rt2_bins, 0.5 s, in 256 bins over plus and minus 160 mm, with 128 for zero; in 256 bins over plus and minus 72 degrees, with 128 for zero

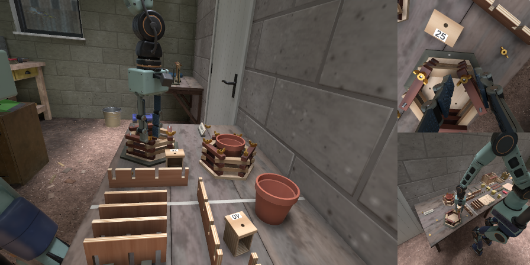R 331 301 99, 1 0 -100, -64 -77 0, 39. Base. Camera 379 -252 334, 16 91 -38, 99 -14 8

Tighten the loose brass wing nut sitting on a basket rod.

0 128 129 128 128 128 230 184 128 128 128
